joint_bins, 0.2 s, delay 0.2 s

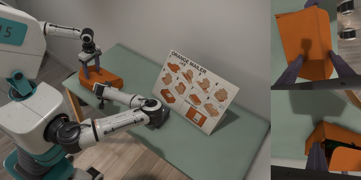R joints 90 39 -108 126 -144 60 91, 484 -54 84, 60 31 -74, -31 94 14, 0. L joints 107 19 -111 80 112 -81 -37, 497 93 128, -7 1 -100, -100 5 7, 79. Torso joints 334. Base. Camera -150 -648 1062, 54 36 -76, 55 -84 -1

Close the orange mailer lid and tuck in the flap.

128 128 128 128 128 128 128 0 133 130 122 137 123 138 134 134 128 128 128 128
